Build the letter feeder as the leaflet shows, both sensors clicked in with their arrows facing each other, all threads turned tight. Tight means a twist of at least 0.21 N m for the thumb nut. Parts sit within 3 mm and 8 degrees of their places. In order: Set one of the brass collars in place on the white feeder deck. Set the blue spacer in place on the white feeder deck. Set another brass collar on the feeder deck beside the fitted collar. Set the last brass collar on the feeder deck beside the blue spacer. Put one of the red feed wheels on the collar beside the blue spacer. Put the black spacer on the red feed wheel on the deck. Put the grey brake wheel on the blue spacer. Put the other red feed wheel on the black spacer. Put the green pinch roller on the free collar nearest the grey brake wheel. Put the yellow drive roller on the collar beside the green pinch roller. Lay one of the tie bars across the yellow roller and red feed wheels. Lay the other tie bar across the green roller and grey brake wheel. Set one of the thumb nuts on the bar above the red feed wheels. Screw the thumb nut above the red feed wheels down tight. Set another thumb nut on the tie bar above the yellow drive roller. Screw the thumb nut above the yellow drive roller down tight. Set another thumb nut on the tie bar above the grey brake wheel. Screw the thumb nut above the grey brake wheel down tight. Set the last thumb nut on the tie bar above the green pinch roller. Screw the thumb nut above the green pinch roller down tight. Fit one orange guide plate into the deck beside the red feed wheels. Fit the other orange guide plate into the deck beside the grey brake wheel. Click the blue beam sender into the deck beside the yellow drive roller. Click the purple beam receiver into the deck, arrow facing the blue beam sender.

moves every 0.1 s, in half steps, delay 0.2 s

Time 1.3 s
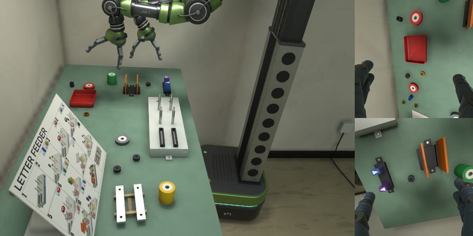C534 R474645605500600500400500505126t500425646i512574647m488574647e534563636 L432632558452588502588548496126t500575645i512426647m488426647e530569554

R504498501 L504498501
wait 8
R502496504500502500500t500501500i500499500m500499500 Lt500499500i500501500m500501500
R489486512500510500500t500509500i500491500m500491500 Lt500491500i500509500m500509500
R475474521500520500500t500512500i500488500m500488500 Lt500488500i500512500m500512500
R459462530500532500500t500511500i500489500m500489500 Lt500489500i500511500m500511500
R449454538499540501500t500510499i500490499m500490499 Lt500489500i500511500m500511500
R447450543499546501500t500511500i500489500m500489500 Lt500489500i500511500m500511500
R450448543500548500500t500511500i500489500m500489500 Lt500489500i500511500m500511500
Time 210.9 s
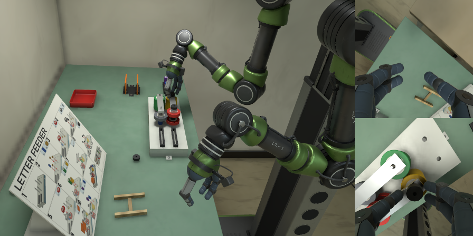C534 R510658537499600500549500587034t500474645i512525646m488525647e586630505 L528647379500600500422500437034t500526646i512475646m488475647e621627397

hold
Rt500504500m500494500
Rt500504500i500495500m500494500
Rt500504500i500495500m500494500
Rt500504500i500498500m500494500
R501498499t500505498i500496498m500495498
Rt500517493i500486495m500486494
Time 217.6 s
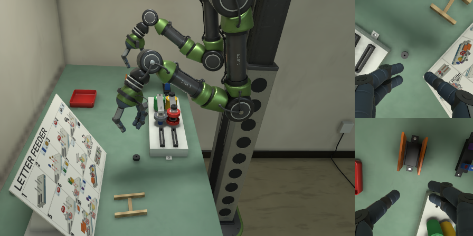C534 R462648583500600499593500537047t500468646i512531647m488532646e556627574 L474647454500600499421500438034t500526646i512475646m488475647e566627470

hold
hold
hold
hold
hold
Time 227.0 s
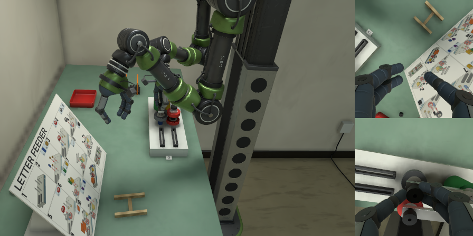C534 R499658509500600502465498594019t500481645i512517647m488518646e542629589 L465627437500600500431500427034t500526646i512475646m488475647e538630467

hold
R503502500
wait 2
Rt500506498i500494498m500496499
R504498501t500502500i500498500m500499500
Rt500499500i500501500m500501500
R503498503t500498500i500502500m500502500
R503496503t500496500i500503500m500503500
R503496506t500496500i500504500m500504500
R505496510500496500500t500488500i500514499m500512500
R505498513500490500500t500483500i500518499m500517500
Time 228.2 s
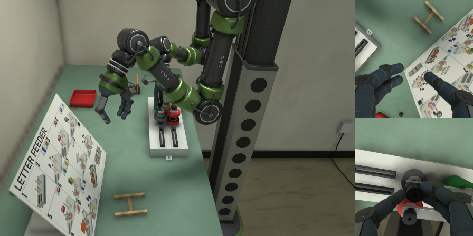C534 R500657509500600502465498594025t500478646i512520647m488521646e542629589 L465627437500600500431500427034t500526646i512475646m488475647e538630467

R505500515500486500500t500486500m500513501
R505502515500486500500i500509500m500508500
R502502515500486500500
R502504515500486500500
R502504515497486500500
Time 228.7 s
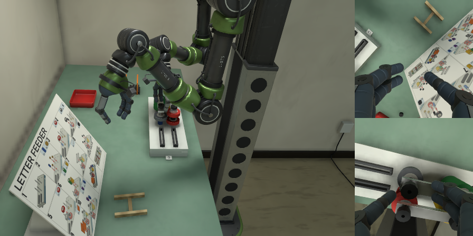C534 R500657512500600502457498590059t500461646i512538647m488537647e544629590 L465627437500600500431500427034t500526646i512475646m488475647e538630467

R501504517494486500500
R488502516
R474502514
R461500505500498500500
R455500499
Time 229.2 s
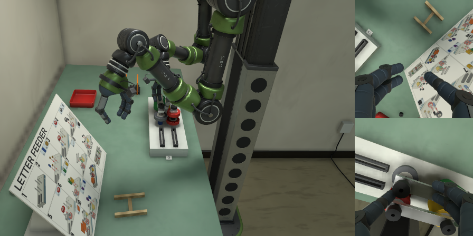C534 R499658515500600500450500586060t500461646i512538647m488538646e545629591 L465627437500600500431500427034t500526646i512475646m488475647e538630467

R454500506t500506500
R461500522t500510499
R478500536t500513499
R498500547t500515499
R521500549t500515499
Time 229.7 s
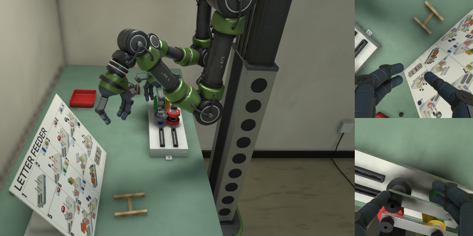C534 R490658515500600499449501586069t500452646i512538647m488538646e543629586 L465628436500600500431500427034t500526646i512475646m488475647e538630467

R541500541
R549498520t500503500
R545500498t500497501
R533500479t500494501
R520500467t500494501
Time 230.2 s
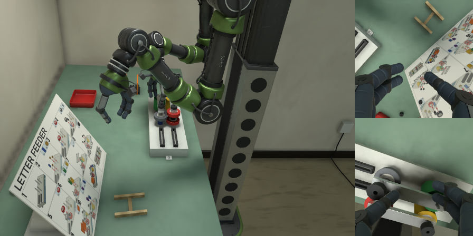C534 R495658523500600500449500586053t500468645i512538647m488538646e549628591 L465627437500600500431500427034t500526646i512475646m488475647e538630467

R503500462
R484498461t500494500
R469498469t500495500
R454498479
R453500501
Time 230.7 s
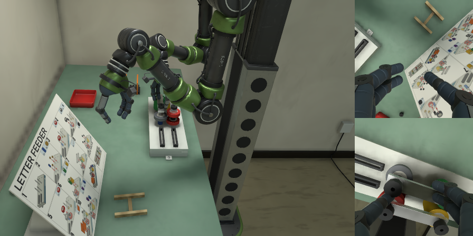C534 R498658517500600500448500585063t500458646i512538647m488538646e546628591 L465627437500600500431500427034t500526646i512475646m488475647e538630467

R460500520t500507500
R478500536t500510500
R495500547t500513500
R521500549t500515499
R542500543t500514499
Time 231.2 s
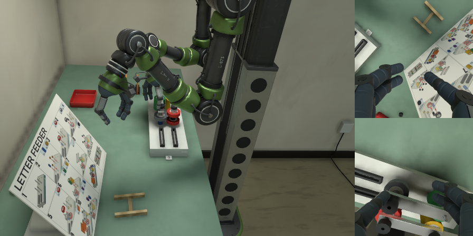C534 R489658517500600499450501586069t500452646i512538647m488538646e543629586 L464628436500600500431500427034t500526646i512475646m488475647e538630467

R555500526
R547500502t500499500
R535500480t500495501
R520500467t500494501
R501500460
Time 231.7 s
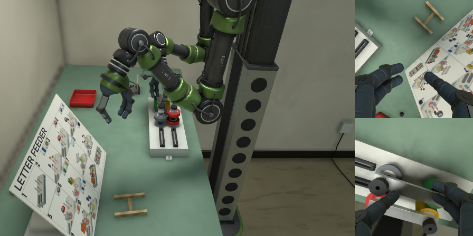C534 R498658522500600500449500586055t500466645i512538647m488538646e550628592 L465627437499600500431500427034t500526646i512475646m488475647e538630467

R484500461t500496500
R465498468t500495500
R451498480
R449498499
R457500520t500508500
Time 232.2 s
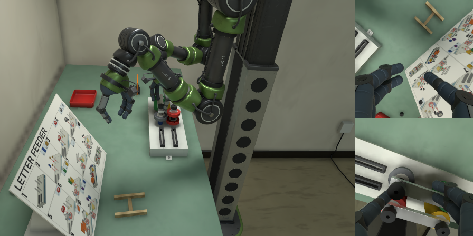C534 R497658515500600500448500585067t500454645i512538647m488538646e545629589 L465627437499600500431500427034t500526646i512475646m488475647e538630467

R476500538t500511500
R496500548t500513500
R521500549t500513500
R541500541t500510499
R551500522
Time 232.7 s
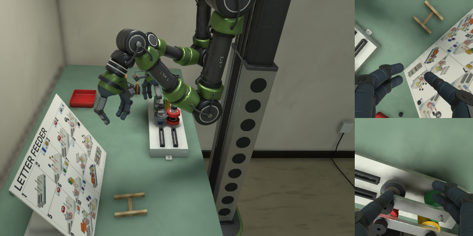C534 R490658520500600500450500587057t500464645i512538647m488538646e545629587 L464628437500600500431500427034t500526646i512475646m488475647e538630467

R545500501t500499500
R533500482t500495500
R520500467t500494501
R503500462
R487500461t500495501
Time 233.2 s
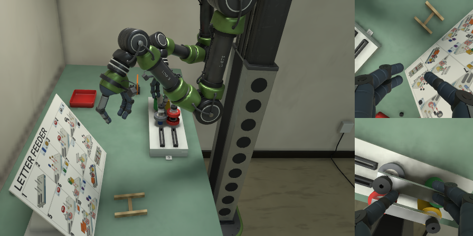C534 R499658520500600500449500586056t500465645i512538647m488538646e549628593 L465627437500600500431500427034t500526646i512475646m488475647e538630467

R470498467t500494500
R458498475t500498500
Rt500503500
R480500498t500507500
R493500505t500508500
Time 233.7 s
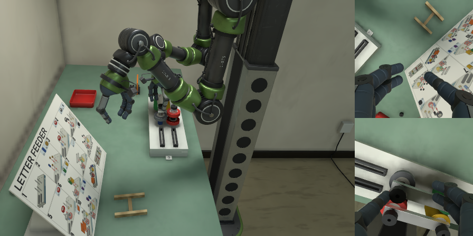C534 R495658514500600500448500586067t500454646i512538647m488538646e544629588 L465627437499600500431500427034t500526646i512475646m488475647e538630467

Rt500509500
Rt500510499
Rt500511499
R498500509t500512499
R488500516t500512499
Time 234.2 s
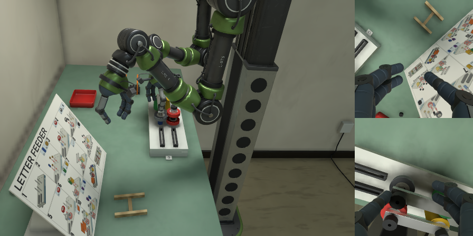C534 R493658514500600500449500586065t500456645i512538647m488538646e543629587 L465627437500600500431500427034t500526646i512475646m488475647e538630467

R480500525t500513499
R479500538t500514499
R485492543t500515499
R497472530t500514499
R516456504t500505500
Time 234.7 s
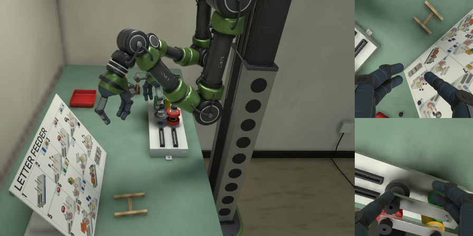C534 R489658517500600500450500587056t500465645i512538647m488538646e543629586 L464628437500600500431500427034t500526646i512475646m488475647e538630467

R551466474t500494501
R573490461t500491501
R563522473
R531538493t500495500
R498534509
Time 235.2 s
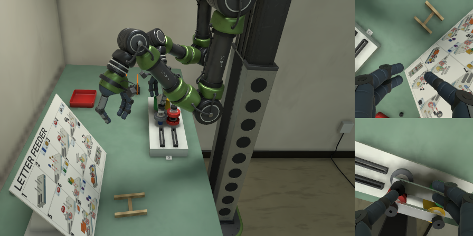C534 R499654514500600500449500586058t500463646i512538647m488538646e544629589 L465628437500600500431500427034t500526646i512475646m488475647e538630467

R475518510
R465506503
R463500499
R461500505t500507500
R464500519t500510500
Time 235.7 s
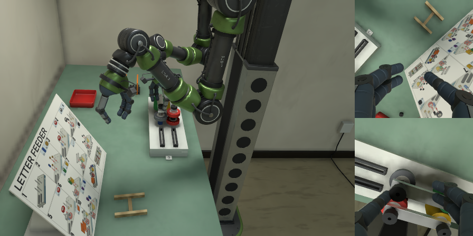C534 R495658514500600500449500586068t500453645i512538647m488538646e544629588 L465627437500600500431500427034t500526646i512475646m488475647e538630467

R472500534t500512500
R482494540t500515499
R496472529t500516499
R519458506t500512499
R554464476t500502500
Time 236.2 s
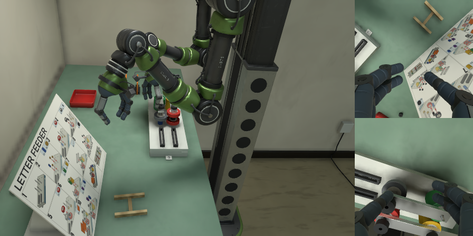C534 R489657519500600500450500587058t500463645i512538647m488538646e544629586 L464628437500600500431500427034t500526646i512475646m488475647e538630467

R575490463t500496501
R563522473t500494501
R531538490
R496532507t500497500
R475516510
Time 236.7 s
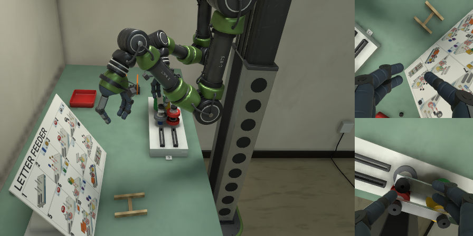C534 R499655514500600500449500586058t500463646i512538647m488538646e544629589 L465627437500600500431500427034t500526646i512475646m488475647e538630467

R465506503
R462502500
R461502505t500506500
R464502519t500510500
R472500534t500512499
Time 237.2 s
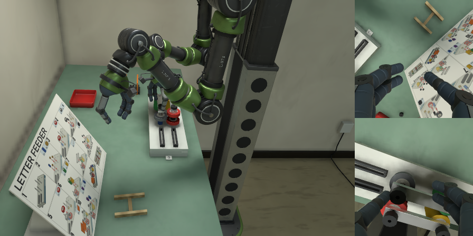C534 R494658514500600499449501586069t500452646i512538647m488538646e543629587 L465627437500600500431500427034t500526646i512475646m488475647e538630467

R482494540t500515499
R496472529t500516499
R519458506t500512499
R554464476t500503500
R575490463t500496501
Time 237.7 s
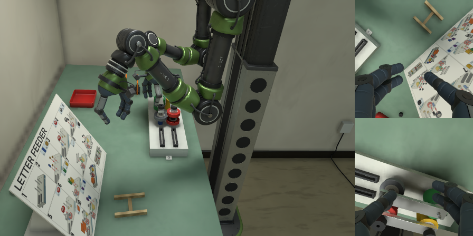C534 R490655519500600500450500586055t500466645i512538647m488538646e543629586 L464627437500600500431500427034t500526646i512475646m488475647e538630467

R563522473t500494501
R531538490
R496532507t500497500
R475516510
R465504503
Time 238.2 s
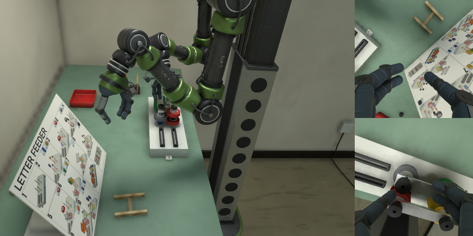C534 R499657514500600500449500586059t500462646i512538647m488538646e545629591 L465627437500600500431500427034t500526646i512475646m488475647e538630467

R464502497
R473500497t500507500
Rt500510500
R494500503t500511500
Rt500512499
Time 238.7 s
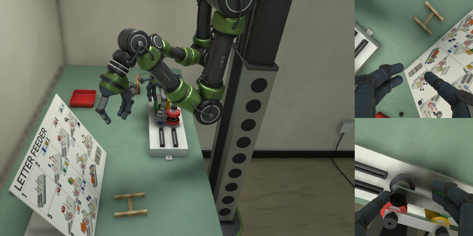C534 R494658514500600500449500586067t500454646i512538647m488538646e543629587 L465628437500600500431500427034t500526646i512475646m488475647e538630467

R500500506t500512499
Rt500513499
R498500509t500513499
R488500516t500514499
R481500526t500515499
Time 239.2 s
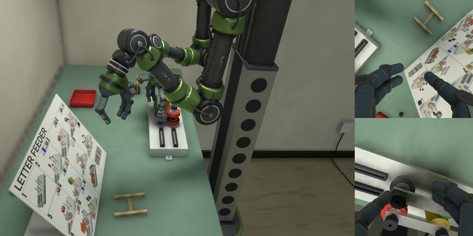C534 R493658513500600500449500586065t500456646i512538647m488538646e543629587 L465628437500600500431500427034t500526646i512475646m488475647e538630467

R481500539t500516499
R488494543
R498472528
R516456501t500500499
R550464472t500492501
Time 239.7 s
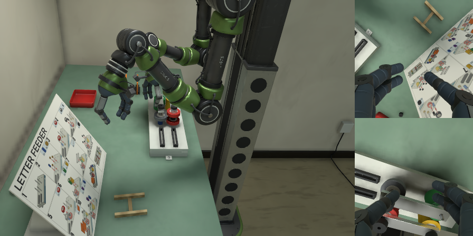C534 R490657519500600500450500586050t500471645i512538647m488538646e544629586 L464627437500600500431500427034t500526646i512475646m488475647e538630467

R573490461t500490501
R563522473
R532538491
R496534507
R475518510
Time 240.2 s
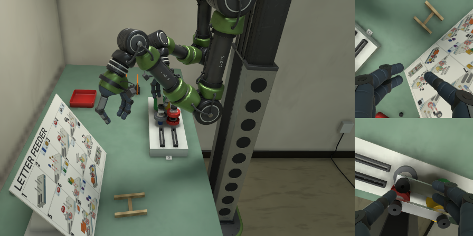C534 R500656514500600500449499586059t500462646i512538647m488538646e544629590 L465628437500600500431500427034t500526646i512475646m488475647e538630467

R465506503
R464500497
R471500496t500506500
Rt500510500
Rt500511499
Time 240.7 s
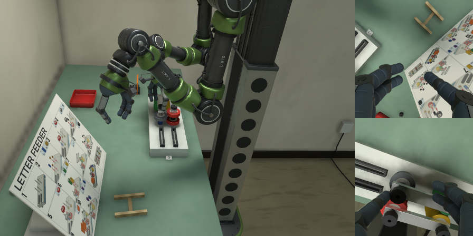C534 R494658514500600500449500586067t500454646i512538647m488538646e543629587 L465627437500600500431500427034t500526646i512475646m488475647e538630467

Rt500512499
Rt500513499
Rt500514499
R500498503t500503500i500493500m500493500
R505496494t500501500i500488500m500488500
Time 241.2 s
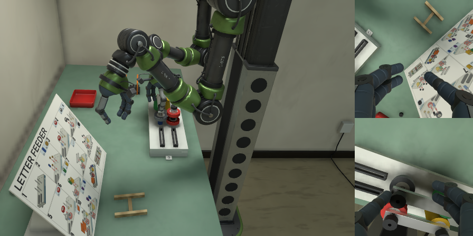C534 R494658514500600500449500586066t500455646i512538647m488538646e543629587 L465627437500600500431500427034t500526646i512475646m488475647e538630467

R511494488500496500500t500499500i500488500m500488500
R514494485500484500500t500503500i500501500m500501500
R515496484500474500500t500510499i500499499m500499499
R516498485500466500500t500515499i500496499m500496499
R516498488500464500500t500504500i500495500m500495500
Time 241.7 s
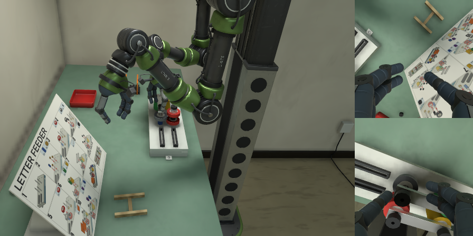C534 R495658512500600500445500583056t500456646i512529647m488529647e542630586 L464627437500600500431500427034t500526646i512475646m488475647e538630467

R517498491500464500500t500507501
R518500495500464500500i500498501
R520502496500464500500t500505500i500499500
R517502496500468500500t500505500m500499500
R513502498t500503499i500498499m500498500
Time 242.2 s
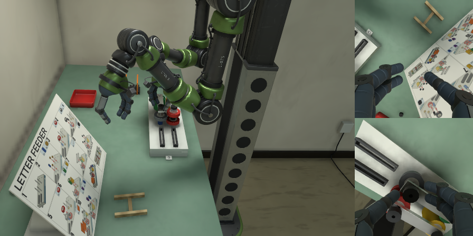C534 R499658509500600500423500564039t500470646i512525647m488525646e538630583 L465627437500600500431500427034t500526646i512475646m488475647e538630467

R506502500500490500500t500507498i500495499m500495499
Rt500501500i500499500m500500501
Rt500504500i500498500m500498500
Rt500500501i500503501m500502501
hold
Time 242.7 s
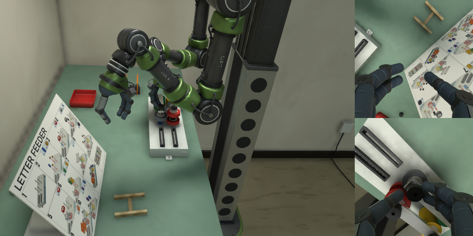C534 R500658509500600500417500556031t500475645i512523646m488523647e537630582 L465627437500600500431500427034t500526646i512475646m488475647e538630467

Rm500502500
Rt500502500i500497500m500497500
Rt500505500i500495500m500494500
Ri500495500
Rt500505500i500495500m500494500
Rt500505500i500494500m500494500
Rt500503499i500497499m500497499
Rt500515494i500488495m500488495
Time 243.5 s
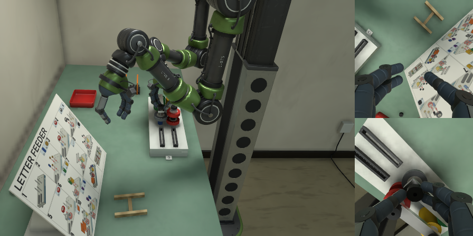C534 R500658509500600500417500556021t500480646i512519647m488518648e537630582 L465627437500600500431500427034t500526646i512475646m488475647e538630467

Rt500526486i500479490m500479490
R503500500500502500500t500531482i500474488m500474488
R503500500500522500500i500475489m500476489
R501498501500548500500t500529484m500475488
R501498501500568500500i500475489m500474488
R501498501500578500500
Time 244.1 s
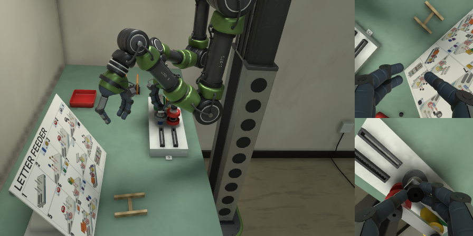C534 R500658509500600500421499562017t500483644i512518646m488517646e537630583 L465627437500600500431500427034t500526646i512475646m488475647e538630467

R501498501497582500500
R501498501497584500500
R500498503497584500500
R500498503499582501500
R501498501499568501500
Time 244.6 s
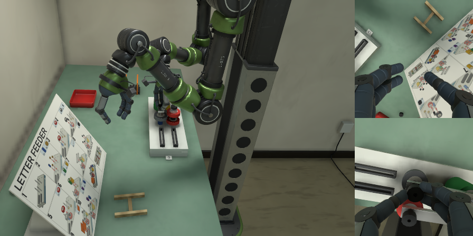C534 R500658508500600501473500596017t500483644i512517646m488516646e544629592 L465627437500600500431500427034t500526646i512475646m488475647e538630467

R503498503499552501500
R503498503497538500500
R503498503500532500500
R503498503500530500500
R501500501500500500500
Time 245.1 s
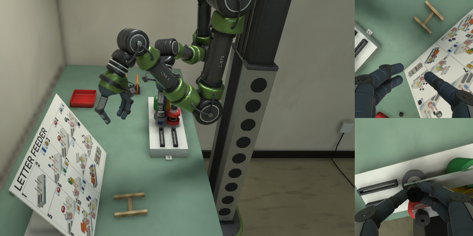C534 R499658508500600500509500600017t500483644i512516646m488517646e545628596 L465628437500600500431500427034t500526646i512475646m488475647e538630467

hold
hold
hold
hold
R503498503t500526487i500478490m500476489
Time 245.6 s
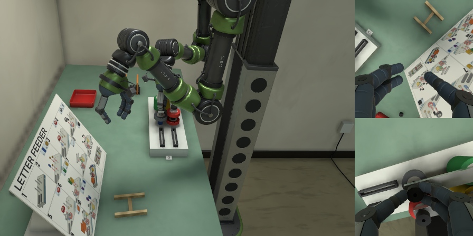C534 R499658508500600500510500600017t500483644i512516646m488517646e545628596 L465627437500600500431500427034t500526646i512475646m488475647e538630467

R503496503t500512495i500490496m500489496
Rt500499500i500501500m500501500
R503494500t500499500i500502500m500502500
R503494500t500498500i500503500m500503500
R500490500t500497500i500503500m500503500
R486478503t500490500i500511500m500511500
R466468504t500487501i500512500m500512500
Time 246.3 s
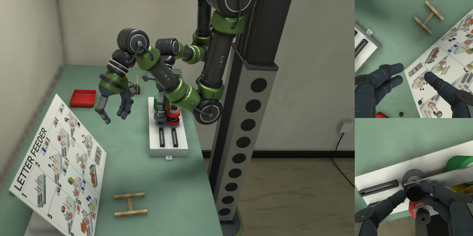C534 R499658509500600500510500599024t500479644i512520646m488520647e545628596 L465627437500600500431500427034t500526646i512475646m488475647e538630467

R431480507t500491501
R401502510500498500500
R380522512
R373528514
R372530516
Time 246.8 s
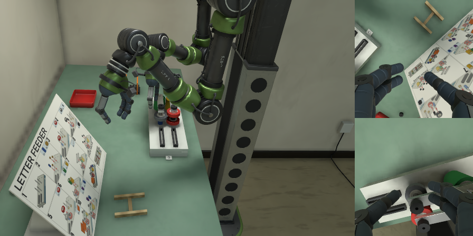C534 R487655510500600500510500599046t500468645i512531646m488531647e543629589 L465627437500600500431500427034t500526646i512475646m488475647e538630467

R372530516
R373530514t500499500
R375532515
R375532515500498503500
R373534514
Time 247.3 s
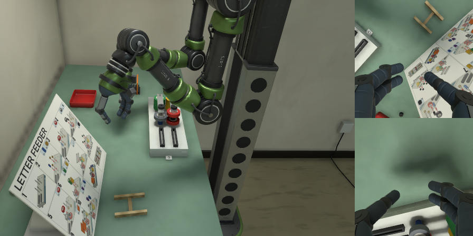C534 R456663513501600500510500600047t500468645i512532646m488532647e528630574 L465627437500600500431500427034t500526646i512475646m488475647e538630467

R373534514
R373534514
R375534515
R376536514499500501500
R376536514
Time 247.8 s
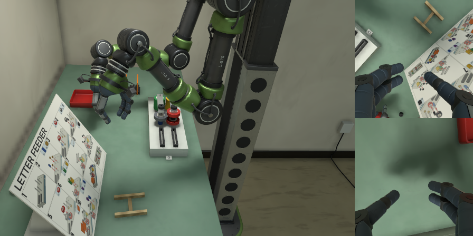C534 R428671516501600500509500600048t500467645i512532646m488532647e508626567 L465627437500600500431500427034t500526646i512475646m488475647e538630467

R376536514
R379536514
R387534513500498503500
R411526511
R438516508
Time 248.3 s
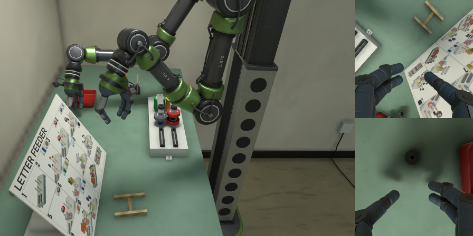C534 R401679519501600500508500600048t500467645i512532646m488532647e485615562 L465627437500600500431500427034t500526646i512475646m488475647e538630467

R469508504
hold
R499498501
hold
hold
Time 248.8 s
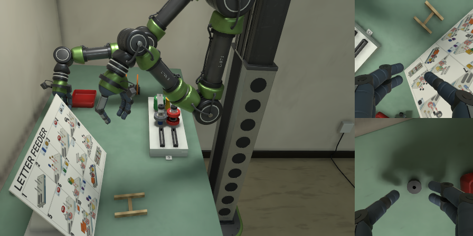C534 R393682520500600500508500600048t500467645i512532646m488532647e476609561 L465627437500600500431500427034t500526646i512475646m488475647e538630467

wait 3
R503498500
hold
hold
R500508500t500505500i500495500m500495500
R497518500
R499526501m500495500
R501528501t500505500i500495500m500495500
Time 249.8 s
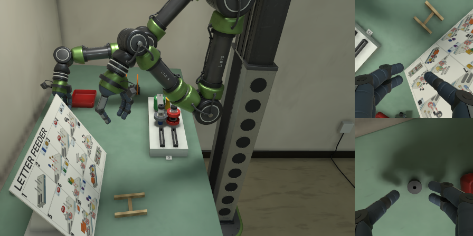C534 R393682519500600500508500600046t500468645i512531646m488531647e476608561 L465627437500600500431500427034t500526646i512475646m488475647e538630467

R501520501500500500500t500505500i500495500m500495500
Rm500495500
R501504501t500505500i500496500m500495500
R503502500t500504500i500496500m500495500
Rt500505500i500496500m500495500
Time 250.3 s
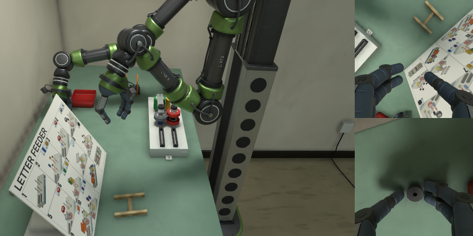C534 R392687519500600500508500600031t500476645i512524646m488523647e474606560 L465627437500600500431500427034t500526646i512475646m488475647e538630467

R504494501t500504500i500496500m500495500
R519476503500498500500t500505500i500496500m500495500
R540456507500494500500t500499500i500496500m500500499
R573446512500488500500t500502499i500499500m500498499
R601444517500484500500t500506498i500496499m500494498
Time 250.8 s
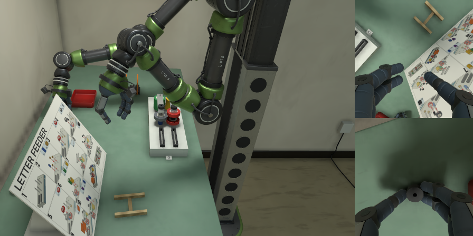C534 R393686519500600500508500600021t500481646i512519647m488518647e475607561 L465628437500600500431500427034t500526646i512475646m488475647e538630467

R620448520500480500500t500512496i500494498m500492498
R627448521501478499500t500512496i500493497m500491497
R627450521501478499500i500492497m500491497
R627452521501478499500m500490497
R627454521500480497500
